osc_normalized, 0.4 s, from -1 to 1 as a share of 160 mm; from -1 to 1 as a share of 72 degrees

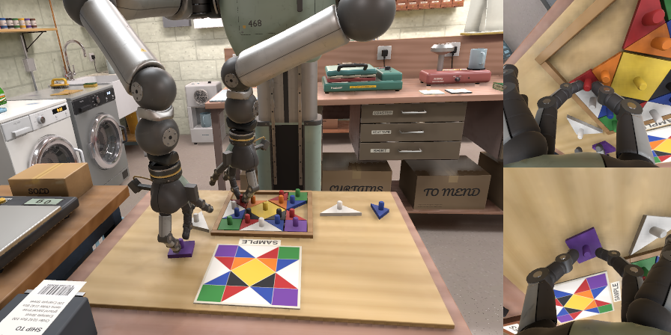R 534 -166 841, -10 1 -99, -99 13 10, 23, tips 0 -21 145, 23 103 129, 0 20 147, -23 101 130. L 319 -82 840, -6 -8 -99, 61 79 -10, 9, tips 0 15 145, 23 -95 135, 0 -12 147, -23 -95 135. Base. Camera 1147 122 1243, -91 -19 -36, -18 98 -6

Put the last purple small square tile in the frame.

[-0.002, 0.004, -0.010, 0.000, 0.000, 0.000, 0.71, 0.000, 0.024, 0.000, 0.000, 0.000, 0.000, 0.000, -0.028, 0.000, 0.000, 0.000, 0.000, 0.004, 0.002, -0.022, 0.000, 0.000, 0.000, 1.00, 0.000, 0.009, 0.004, 0.000, 0.000, 0.000, 0.000, -0.010, 0.003, 0.000, 0.000, 0.000, 0.000, 0.000, 0.000]
